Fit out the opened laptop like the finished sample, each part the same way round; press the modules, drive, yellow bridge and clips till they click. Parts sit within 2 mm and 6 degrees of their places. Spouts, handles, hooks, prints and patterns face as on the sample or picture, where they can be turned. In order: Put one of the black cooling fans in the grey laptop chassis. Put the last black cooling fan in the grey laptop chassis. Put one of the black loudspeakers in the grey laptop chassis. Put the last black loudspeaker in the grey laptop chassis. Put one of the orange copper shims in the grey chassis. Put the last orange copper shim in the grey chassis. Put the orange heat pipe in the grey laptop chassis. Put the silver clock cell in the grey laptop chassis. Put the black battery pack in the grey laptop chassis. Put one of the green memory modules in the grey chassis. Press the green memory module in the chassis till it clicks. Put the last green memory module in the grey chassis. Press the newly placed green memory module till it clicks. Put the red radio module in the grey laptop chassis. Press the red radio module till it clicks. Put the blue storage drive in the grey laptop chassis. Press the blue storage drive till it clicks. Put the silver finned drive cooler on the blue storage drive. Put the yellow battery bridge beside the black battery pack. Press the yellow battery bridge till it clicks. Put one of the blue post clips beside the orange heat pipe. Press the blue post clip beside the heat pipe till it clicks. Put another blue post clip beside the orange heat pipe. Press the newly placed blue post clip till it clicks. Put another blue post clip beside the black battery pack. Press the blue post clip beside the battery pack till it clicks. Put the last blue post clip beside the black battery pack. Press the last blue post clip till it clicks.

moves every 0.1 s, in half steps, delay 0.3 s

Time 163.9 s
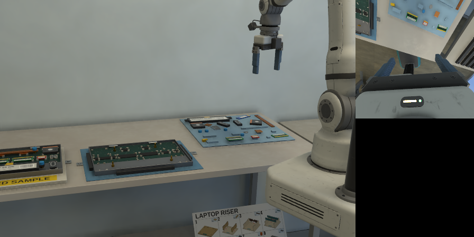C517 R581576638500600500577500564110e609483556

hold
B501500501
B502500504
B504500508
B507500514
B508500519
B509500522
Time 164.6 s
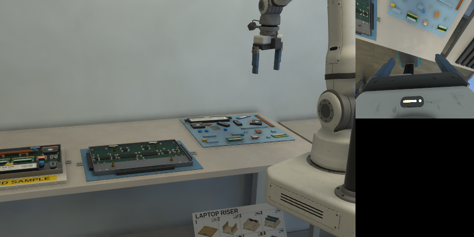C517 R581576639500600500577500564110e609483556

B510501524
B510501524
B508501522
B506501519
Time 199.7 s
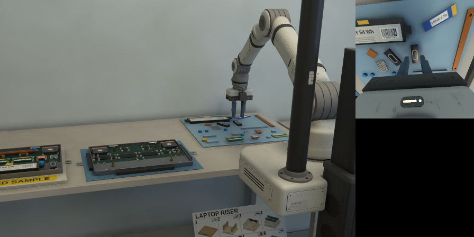C517 R570645718499600500597501526030e586532643

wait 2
R500502500
R500506500
R498514502
R498522502
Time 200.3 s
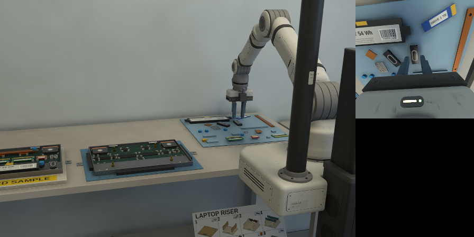C517 R570645718499600500597501525030e586532643

R500528500
R500528500
R500520500
R500510500
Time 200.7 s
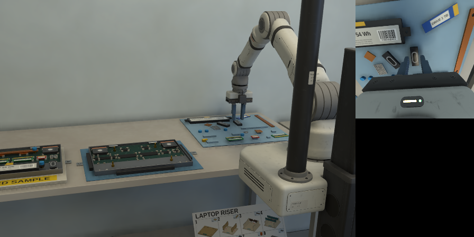C517 R569648718499600500597501525030e586534644

hold
R500502500500500500485
hold
hold
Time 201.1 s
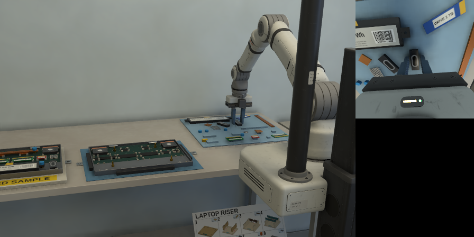C517 R569652718499600500597501525030e586537645

hold
hold
R498502498500500500493
R498502498500500500504
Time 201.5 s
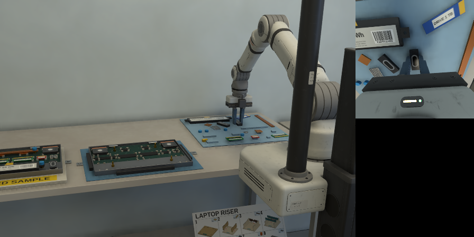C517 R570652718500600500597500525021e586537645

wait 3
R500502500
hold
hold
R500494500
R500484498
R496462492
R489442481
R476436459
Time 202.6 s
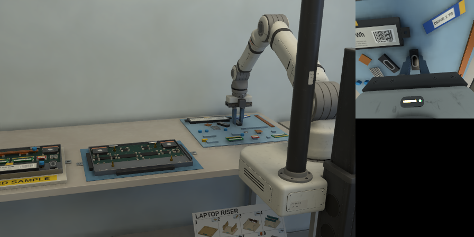C517 R569652718500600500597500525021e586537645

R462446436
R451466417
R444484405
R442496401500498500500
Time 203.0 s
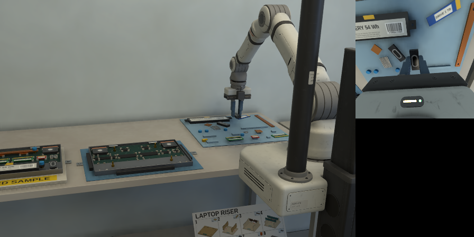C517 R566641712500600500597500525021e585528640

R442500401
R442500399
R442500401
R440500401498498500500
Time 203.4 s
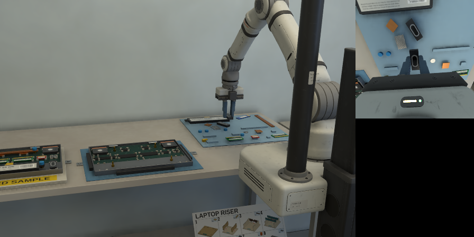C517 R554637692500600501597500526021e579516629

R440500401
R442500399
R442498401
R442500401
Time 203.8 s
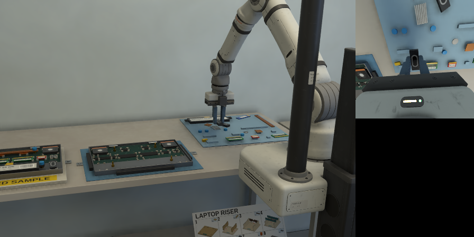C517 R542638671500600500596500527021e573509618

R440500401500498500500
R440500401
R442498401
R442500401498498502500
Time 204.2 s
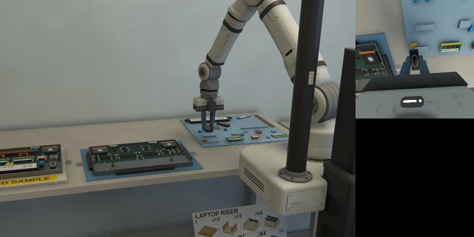C517 R529638650500600500596500527021e566504608

R442500401
R442504403
R444510407
R453524425
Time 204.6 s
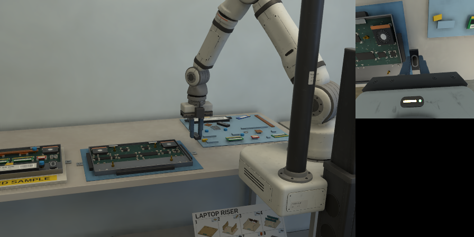C517 R518637631500600501596500528021e559502597

R465536444498498500500
R480542469
R491538486
R498526496
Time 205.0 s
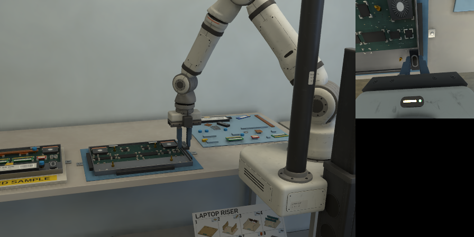C517 R507640612500600501596500528021e551502587

R500514500
hold
hold
hold
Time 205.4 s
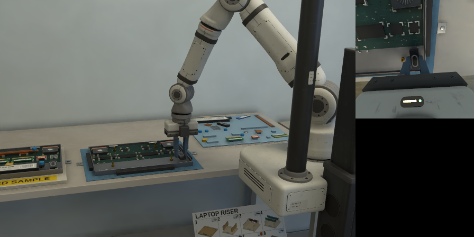C517 R504648608500600500596500529021e545507587

hold
R500500500
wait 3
R500502500
R500504500
R500504500
R500504500
R500506500
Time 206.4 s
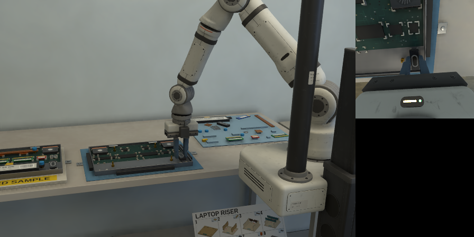C517 R504648608500600500596500529021e544508588

R500508500
R500510500500500500500
hold
R500510500
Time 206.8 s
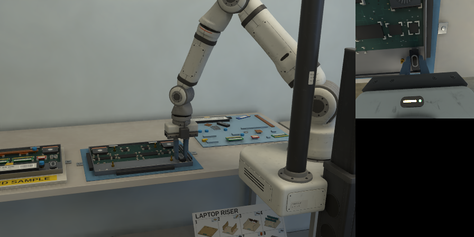C517 R504649608500600500596500529021e544508588

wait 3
R502506500
R502502500
R502500500
hold
hold
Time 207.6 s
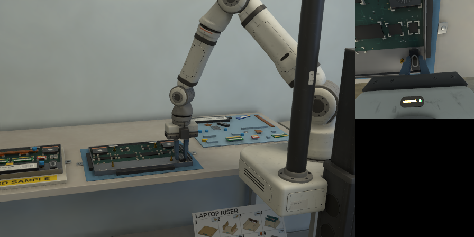C517 R504650608500600500596500529021e544508588

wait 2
R498502502
hold
R496502500
hold
R500500498
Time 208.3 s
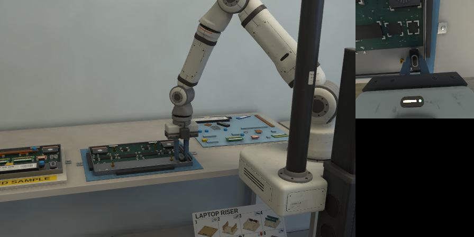C517 R505650608500600500596500529021e544508588

R502500498
R502500500
R502500504
hold
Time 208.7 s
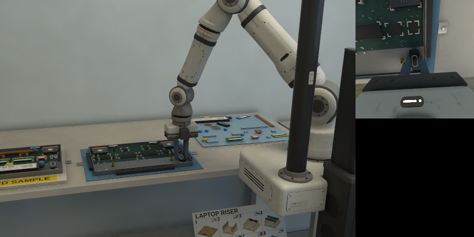C517 R504650608500600500596500529021e544508588

R500500500
hold
hold
hold
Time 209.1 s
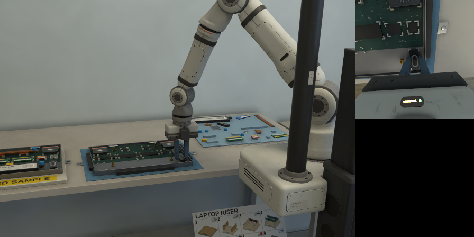C517 R505650608500600500596500529021e544508588

hold
hold
R498502500
R498504500500500500510
R500504500500500500505
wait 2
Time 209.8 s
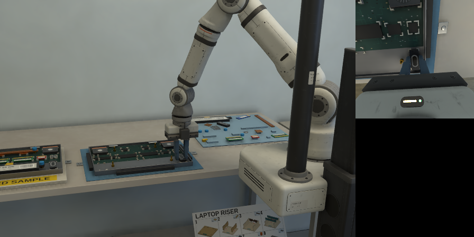C517 R505650608500600500596500529021e544509588

hold
hold
hold
R500494500
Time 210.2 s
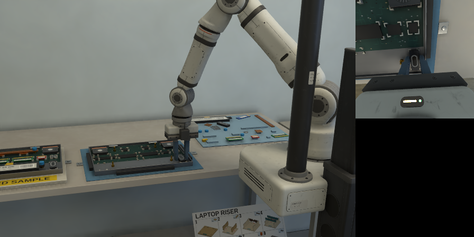C517 R505650608500600500596500529026e543509588

R500484500
R502464504
R505448512500498500504
R516448533500496500500
R527458558500492500500
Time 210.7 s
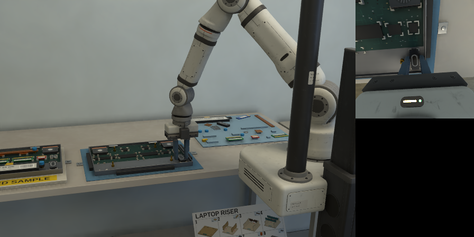C517 R505649608500600500596500529026e544508588

R541476590500488500500
R550492609500486500500
R557500621500484500500
R557500623500484500500
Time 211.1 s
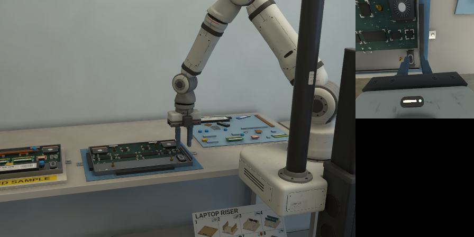C517 R508639615500600500595500532030e552502589

R559500623502484500500
R559500623502482500500
R557500625502482498500
R557500625502484498500
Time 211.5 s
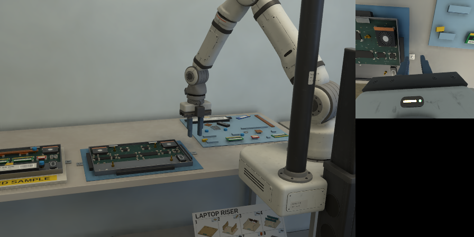C517 R519638639499600499591501542030e559504601

R557500625502484500500
R559500623500484500500
R557500623500484500500
R557502623502484500500
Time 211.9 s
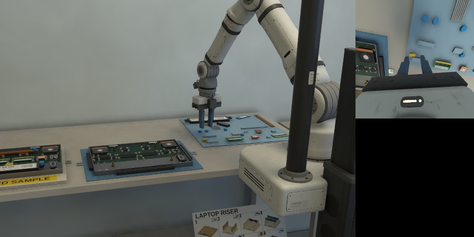C517 R531638665500600500585500553030e566509615

R555508619502484500500
R550518609502484500500
R539526586502488500500
R527530556502492498500
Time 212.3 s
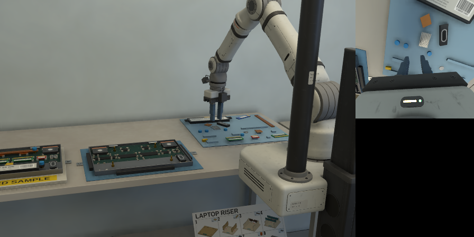C517 R543638692499600499578501563030e573518628

R514522529
R505512512
R500504502
hold
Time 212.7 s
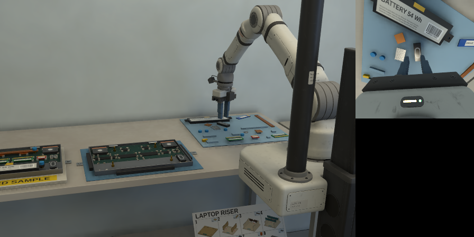C517 R552643710499600499571501570030e577530639

hold
hold
hold
R500502500
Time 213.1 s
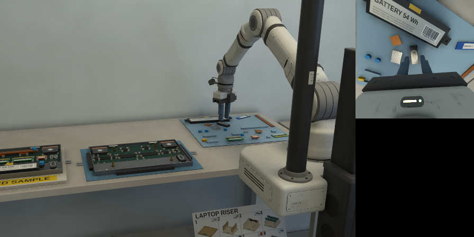C517 R553645712500600500571500570030e577532640

R500506500
R498516498
R498524498
R500528498
R500526500
R500520500
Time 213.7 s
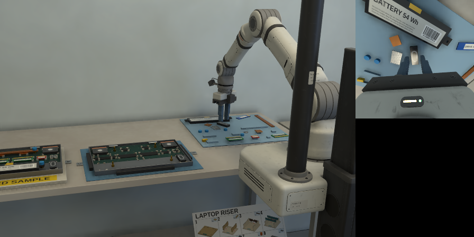C517 R553647712500600500571500570030e577532640

R500510500
R500502500
R500502500500500502485
hold
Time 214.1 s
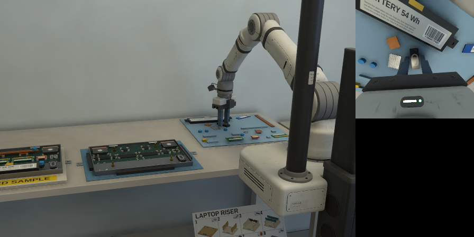C517 R552652712500600500571500570030e576536642

hold
hold
hold
R500502498500500500493
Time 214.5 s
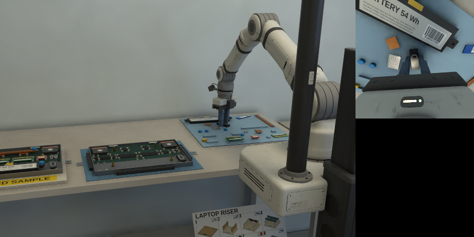C517 R553652712499600500571501570022e577536642

R500502498500500500504
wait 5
R500496498
R498486498
R494462494
R487444485
R472438466500504500500
R453446449500506500500
